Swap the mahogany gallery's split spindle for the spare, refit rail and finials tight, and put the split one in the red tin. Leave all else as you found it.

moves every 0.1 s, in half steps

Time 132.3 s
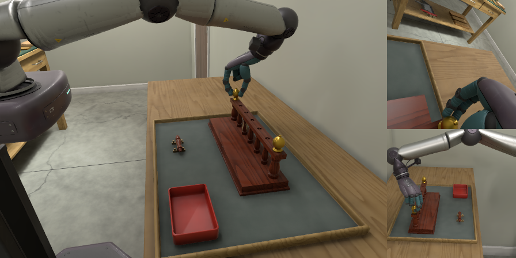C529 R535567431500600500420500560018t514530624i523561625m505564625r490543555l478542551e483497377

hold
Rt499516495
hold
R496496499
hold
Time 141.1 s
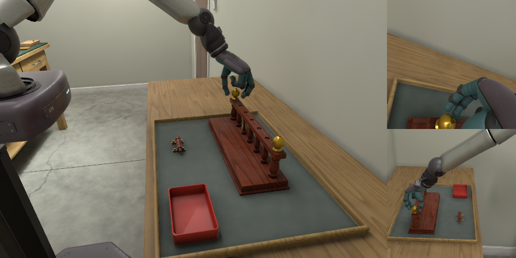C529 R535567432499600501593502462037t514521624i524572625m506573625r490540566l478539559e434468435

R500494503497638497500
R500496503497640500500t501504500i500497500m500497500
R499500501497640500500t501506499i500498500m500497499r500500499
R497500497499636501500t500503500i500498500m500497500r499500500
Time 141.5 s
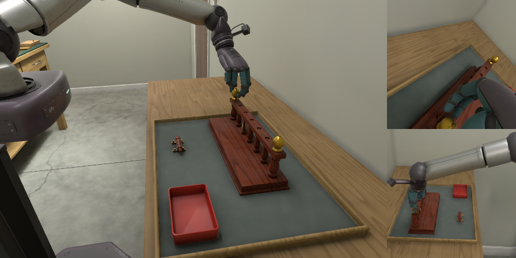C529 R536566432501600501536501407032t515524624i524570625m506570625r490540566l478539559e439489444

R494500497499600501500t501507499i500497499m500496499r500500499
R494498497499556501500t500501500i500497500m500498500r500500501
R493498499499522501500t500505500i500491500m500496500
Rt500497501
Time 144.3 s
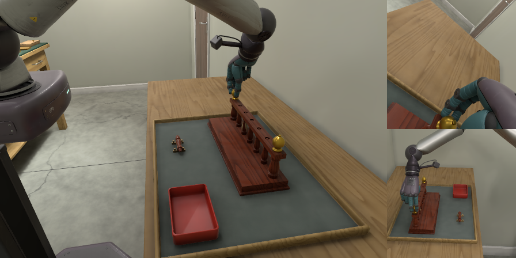C529 R535567432501600500474500597017t516530624i525560625m506563625r490542556l478542551e477480362

R500496492499362501500t501522492i496488495m499489495r500501499
R497496492500396503500
R496496493499442501500
Rt501523492i498486495m500488495
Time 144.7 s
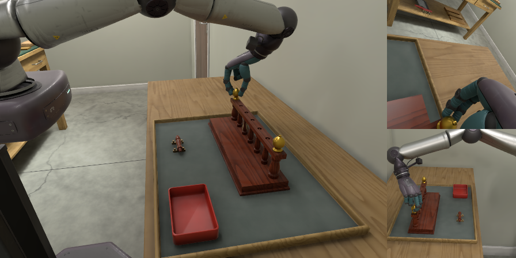C529 R535567432501600501421500562017t516530624i523561625m505562625r490543556l478542551e483495376

R496496493499494501500t501522492i498487495m501489495
hold
Rt501524492m500488495
hold
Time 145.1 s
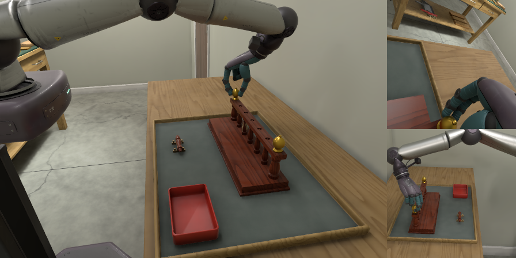C529 R535567431500600500420500560018t515530624i524561625m506563625r490543556l478542551e483496378

Rt501515496i498492498m500492497
Rt500502500i500499500m500499500
R497496497500516500500t500498500i500502500m500502500
R499496499500558500500t500496500i500503500m500503500
R499496499500598500500t500493499i500509499m501507499r500499501l500499501
R497498497500626500500t500493500i500510500m501508500r500497503l500500503
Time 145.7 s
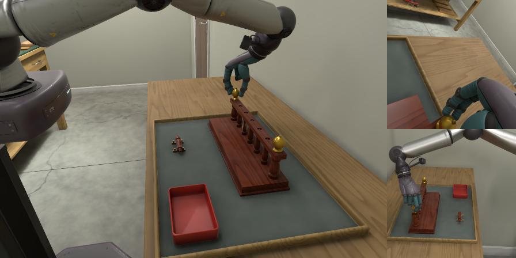C529 R535566432500600500438500579027t515525624i524566625m506567625r490542556l478541551e482490370

R496498499503636500500t500496500m500505500r500498506l501498505
R494498500503640500500i500503500l500499503
R496498499503640500500r500500503l501498503
R496500499500640500500i500499500r500500502l501499503
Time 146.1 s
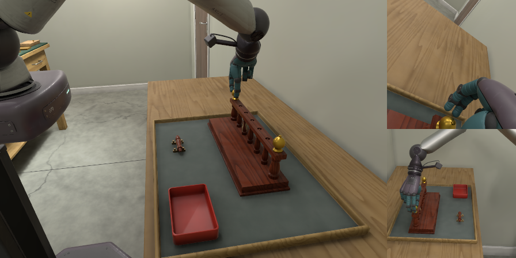C529 R535566432500600500513500599037t515521624i524573625m506572625r490540562l478540556e472471359

R496502499500634500500r500500502
R497500500500620497500r500500502
R500498497500606497500r500500502l500500502
R501496499500596497500r500500502l500500501
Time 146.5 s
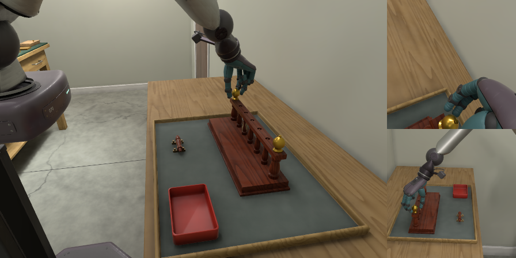C529 R534567432499600500576501565037t515521624i524572625m506572625r490540565l479539559e461455378

R501494499500588497500e418478682
R503492500500584497500
R501494499500584497500e411526680
R501494499499590499500
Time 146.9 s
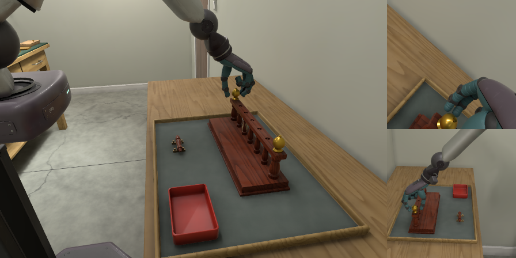C529 R535567432499600501598501520037t515521624i524572625m506572625r490540566l479539559e448453408

R501494499499600499500
R501492501497610497500e408614678
R502490504497622497500
R502490504497632497500
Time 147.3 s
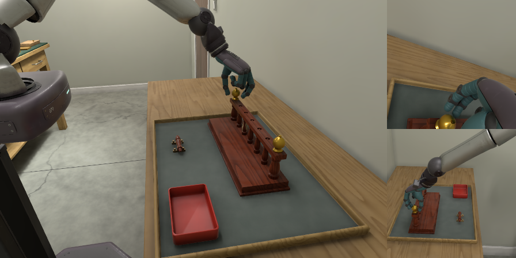C529 R535567431499600501591502459037t515521624i524572625m506572625r490540566l479539559e433469436

R500494503497636497500
R499496501497638500500t500502500i500499500m500499500
R499498499497638500500t501510498i499495499m500495498r500500499l500500499
R497500497499620501500t500504500i499498500m500498500r500501500l501500500
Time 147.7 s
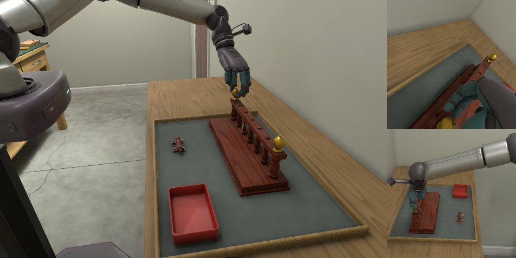C529 R536566432501600501533501406032t515524624i524570625m506570625r490540566l478539559e439490444

R494500497499576501500t501511498i499494499m500495499r500501498l501501499
R494500497499536501500t499505501i500492500m500493501r500500501l500500501
R493498499499512501500t500501500i501500500m500499500
Rt500508498i500499500m500498499r500500499l500500499
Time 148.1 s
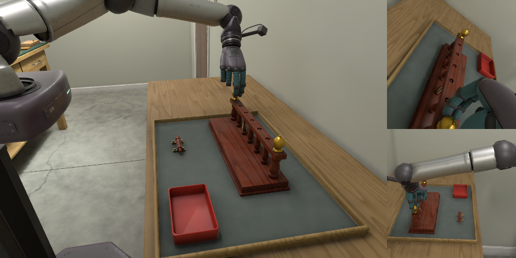C529 R536566432501600500500500400022t516529624i524564625m506566625r490540566l479539560e447496441

Rt501518494i499495498m500494497r500500497l501500497
R498498496500478500500t501521492i499492497m500492496
R498498496500436500500t501522492i499490497m500490496r500500497l501501497
R498498496500396500500m499490497r500500497
